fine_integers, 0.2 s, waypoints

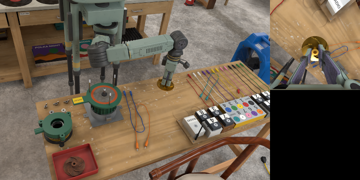R 602 210 184, 0 0 -100, 77 -64 0, 20. Base. Camera 1357 -430 998, -62 38 -69, 41 90 13
60214,20971,18388,-28465,-13245,-2,1991,0,0,0

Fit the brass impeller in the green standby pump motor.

59478,15742,22189,-28480,-13253,62,1415,11,-2,-1
